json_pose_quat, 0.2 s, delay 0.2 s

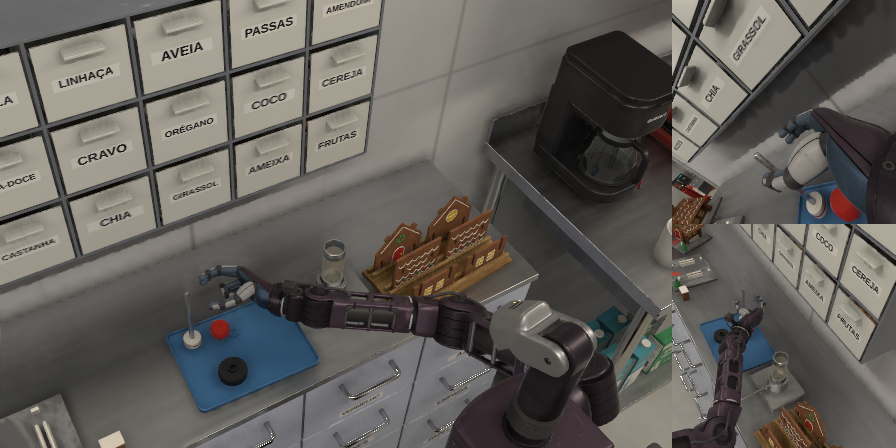R 631 187 147, 22 97 -7, 98 -22 -1, 50, tips 13 8 105, 20 71 105, 6 71 105, -8 34 56, -18 33 50. Base. Camera -207 556 1322, 54 -42 -73, -56 -83 6
{"arm": {"position": [0.631, 0.187, 0.147], "rotation": [0.427, -0.574, -0.454, -0.531], "gripper": 0.050, "thumb": [0.013, 0.008, 0.105], "index": [0.020, 0.071, 0.105], "middle": [0.006, 0.071, 0.105], "ring": [-0.008, 0.034, 0.056], "little": [-0.018, 0.033, 0.050]}, "base": [0.000, 0.000, 0.000]}

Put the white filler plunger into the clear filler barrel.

{"arm": {"position": [0.634, 0.203, 0.143], "rotation": [0.426, -0.571, -0.455, -0.533], "gripper": 0.037, "thumb": [0.013, 0.015, 0.105], "index": [0.020, 0.066, 0.105], "middle": [0.006, 0.065, 0.105], "ring": [-0.008, 0.034, 0.055], "little": [-0.017, 0.033, 0.050]}}
